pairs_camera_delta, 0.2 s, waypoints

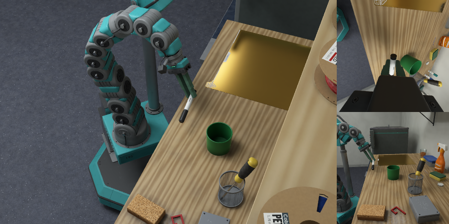R 81 -64 1785, 40 83 40, 71 -1 -70, 16. Camera 2317, -4 -64 -77

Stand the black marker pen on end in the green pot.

position x=+16 y=-4 z=-43 rotation rx=+10.1 ry=+18.1 rz=+1.0 grip=-16
